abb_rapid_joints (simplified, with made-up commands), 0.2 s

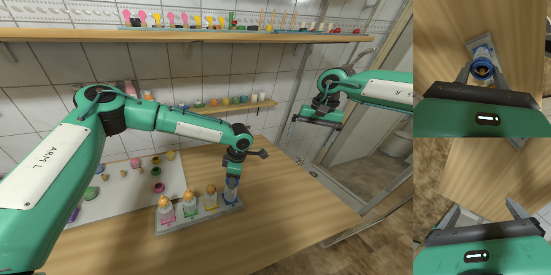R joints 132 54 -122 96 -67 90 -116, 581 -364 1168, 0 0 -100, 47 88 0, 110. L joints 108 4 -109 93 108 -72 160, 515 -93 1010, 0 0 -100, -97 24 0, 52. Torso joints 648. Base. Camera 145 0 1459, 83 2 -55, 3 -100 0
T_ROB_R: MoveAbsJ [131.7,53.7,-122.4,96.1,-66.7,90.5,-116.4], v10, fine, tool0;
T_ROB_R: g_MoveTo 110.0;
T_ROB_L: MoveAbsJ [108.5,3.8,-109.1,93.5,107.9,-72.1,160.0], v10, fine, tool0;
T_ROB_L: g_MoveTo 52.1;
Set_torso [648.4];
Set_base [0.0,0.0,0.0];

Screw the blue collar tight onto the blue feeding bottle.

T_ROB_L: MoveAbsJ [108.0,3.7,-109.4,93.5,107.4,-71.7,160.1], v40, fine, tool0;
T_ROB_L: g_MoveTo 41.4;
Set_base [0.3,0.0,0.0];
